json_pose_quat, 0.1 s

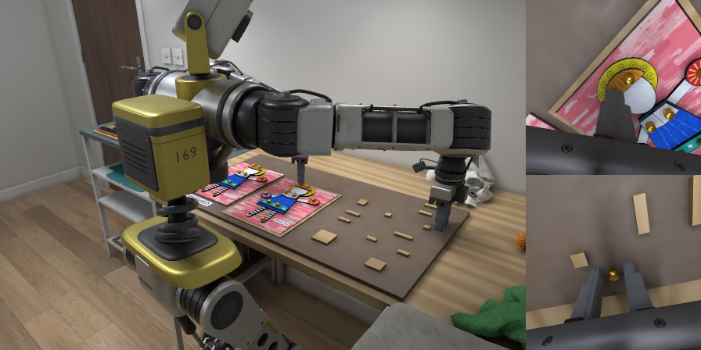R 501 -347 24, 0 0 -100, 100 8 0, 25. L 423 63 53, 0 0 -100, -82 -57 0, 0. Base. Camera -427 -668 555, 63 67 -40, 72 -70 -3
{"right": {"position": [0.501, -0.347, 0.024], "rotation": [0.001, 0.679, 0.734, -0.001], "gripper": 0.025}, "left": {"position": [0.423, 0.063, 0.053], "rotation": [0.001, -0.887, 0.462, 0.000], "gripper": 0.000}, "base": [0.000, 0.000, 0.000]}

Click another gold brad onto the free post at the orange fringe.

{"right": {"position": [0.501, -0.347, 0.022], "rotation": [0.001, 0.679, 0.735, -0.001]}, "left": {"position": [0.424, 0.063, 0.055], "rotation": [0.001, -0.887, 0.462, -0.002], "gripper": 0.019}, "base": [0.000, 0.000, 0.001]}
